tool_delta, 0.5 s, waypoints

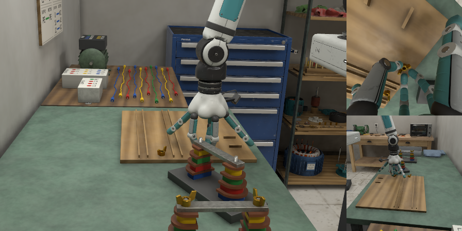R 104 415 1039, 0 100 0, -30 0 -95, 20, tips 0 -18 147, 112 -36 130, 11 15 147, -11 14 146, -112 -36 130. Base. Camera 451, 1 31 95, 100 -4 0

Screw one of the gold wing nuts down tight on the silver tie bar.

R500500510500499502498t500501500i500499500m499499500r501499500l499500499 B500500500
